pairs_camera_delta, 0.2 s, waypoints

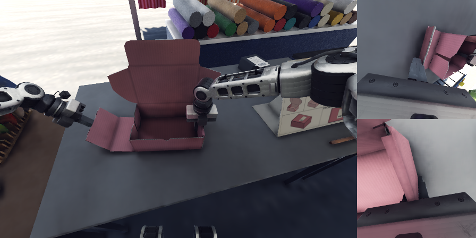R 85 41 614, 0 64 77, 100 -3 3, 9. L -327 26 566, 59 46 66, 80 -41 -43, 0. Base. Head 0 50. Camera 517, 0 -64 -77

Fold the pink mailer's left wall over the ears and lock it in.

R: position x=-2 y=+2 z=+1 rotation rx=+0.1 ry=-0.3 rz=+0.1 grip=-2 | L: position x=+20 y=+9 z=+11 rotation rx=-2.0 ry=+1.7 rz=+0.5
